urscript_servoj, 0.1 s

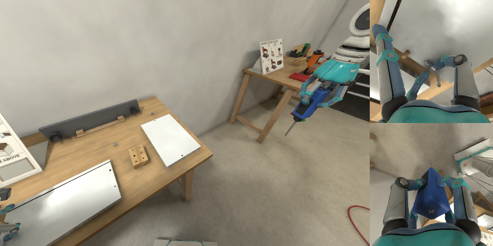R joints 53 54 -54 67 75 -82 -90, 536 -417 257, 1 0 -100, -33 94 0, 34, tips 0 -23 121, 23 0 121, 0 25 122, -24 0 122. L joints -7 69 -51 97 -134 42 -21, 173 492 24, 1 3 -100, 55 -84 -1, 18, tips 0 16 112, 92 0 112, 0 -15 111, -94 0 110. Torso joints 679. Base. Head 2 42. Camera 160 3 480, 74 3 -67, 3 -100 0
servoj([0.9173, 0.9504, -0.9359, 1.1719, 1.3128, -1.4290, -1.5709]) # right
rq_move(185) # right
set_thumb([0.000, -0.023, 0.121]) # right
set_index([0.023, 0.000, 0.121]) # right
set_middle([0.000, 0.025, 0.122]) # right
set_ring([-0.024, 0.000, 0.122]) # right
servoj([-0.1244, 1.2117, -0.8887, 1.6978, -2.3448, 0.7318, -0.3745]) # left
rq_move(219) # left
set_thumb([0.000, 0.016, 0.112]) # left
set_index([0.092, 0.000, 0.112]) # left
set_middle([0.000, -0.015, 0.111]) # left
set_ring([-0.094, 0.000, 0.110]) # left
set_torso([0.679])
set_base([0.000, 0.000, 0.0000])
set_head([0.0342, 0.7332])

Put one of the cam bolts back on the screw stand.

servoj([0.9177, 0.9524, -0.9351, 1.1759, 1.3133, -1.4309, -1.5688]) # right
rq_move(215) # right
set_thumb([0.000, 0.015, 0.092]) # right
set_index([-0.024, -0.001, 0.069]) # right
set_middle([0.002, -0.024, 0.076]) # right
set_ring([0.024, -0.001, 0.076]) # right
servoj([-0.1196, 1.1969, -0.8938, 1.6748, -2.3455, 0.7243, -0.3835]) # left
set_index([0.096, 0.000, 0.109]) # left
set_middle([0.000, -0.016, 0.111]) # left
set_ring([-0.096, 0.000, 0.108]) # left
set_base([0.000, 0.000, 0.0004])
